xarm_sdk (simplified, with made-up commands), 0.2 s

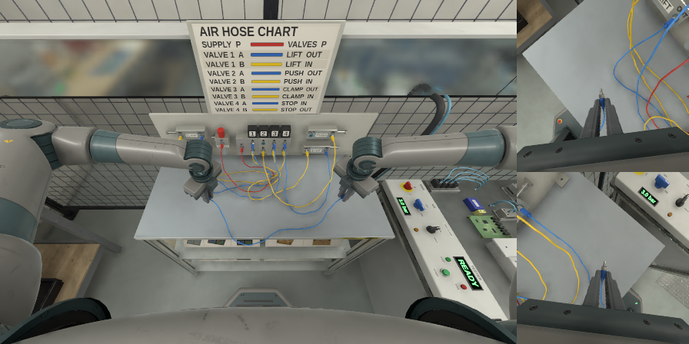R 494 -321 103, 7 -13 -99, -86 -52 0, 11. L 494 189 96, 7 12 -99, 86 -51 1, 11. Base. Head 0 53. Camera 131 -1 736, 60 0 -80, 0 -100 0
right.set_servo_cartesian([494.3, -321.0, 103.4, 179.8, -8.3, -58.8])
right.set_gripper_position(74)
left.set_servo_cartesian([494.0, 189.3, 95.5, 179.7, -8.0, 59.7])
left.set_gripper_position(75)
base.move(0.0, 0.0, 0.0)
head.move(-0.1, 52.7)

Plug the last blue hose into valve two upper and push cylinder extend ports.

right.set_servo_cartesian([532.2, -299.7, 129.4, 179.8, -8.2, -47.3])
right.set_gripper_position(1)
left.set_servo_cartesian([529.7, 141.0, 110.7, 179.4, -8.3, 48.2])
left.set_gripper_position(1)
